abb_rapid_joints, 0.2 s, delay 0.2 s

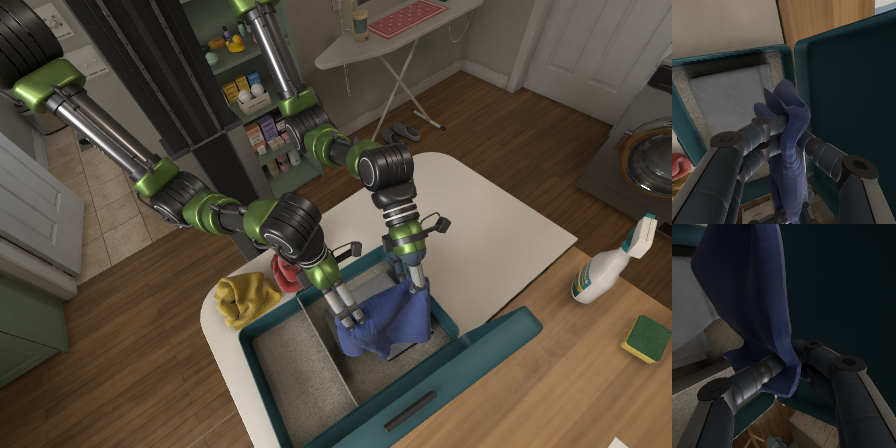R joints -23 27 88 4 -107 33, 679 -8 302, 70 -1 -72, 70 -19 69, 0, tips 0 -6 141, 12 10 147, -12 12 145. L joints -5 21 95 15 -61 164, 697 124 304, 27 -10 -96, 90 -34 29, 1, tips 0 15 144, 12 -3 146, -12 -3 146. Torso joints 841. Base. Camera 873 -96 895, -53 27 -81, 60 79 -13
T_ROB_R: MoveAbsJ [-22.7,26.6,87.8,4.3,-107.1,32.5], vmax, fine, tool0;
T_ROB_R: g_MoveTo 0.0;
T_ROB_R: Set_thumb [0.0,-6.0,141.4];
T_ROB_R: Set_index [11.5,10.0,146.6];
T_ROB_R: Set_middle [-11.5,11.8,144.6];
T_ROB_L: MoveAbsJ [-5.4,20.5,95.0,15.0,-60.6,164.0], vmax, fine, tool0;
T_ROB_L: g_MoveTo 1.2;
T_ROB_L: Set_thumb [0.0,14.9,144.2];
T_ROB_L: Set_index [11.5,-3.4,145.8];
T_ROB_L: Set_middle [-11.5,-3.3,145.9];
Set_torso [841.3];
Set_base [0.0,0.0,0.0];

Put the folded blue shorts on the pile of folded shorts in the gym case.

T_ROB_R: MoveAbsJ [-22.5,26.5,88.0,4.4,-107.3,32.3], vmax, fine, tool0;
T_ROB_R: Set_thumb [0.0,18.5,125.6];
T_ROB_R: Set_index [11.5,-17.6,131.6];
T_ROB_R: Set_middle [-11.5,-8.0,134.7];
T_ROB_L: MoveAbsJ [-5.6,20.5,95.1,14.7,-60.6,164.3], vmax, fine, tool0;
T_ROB_L: g_MoveTo 0.0;
T_ROB_L: Set_thumb [0.0,-16.5,125.5];
T_ROB_L: Set_index [11.5,21.3,131.0];
T_ROB_L: Set_middle [-11.5,21.6,131.0];
Set_base [0.0,1.3,0.0];
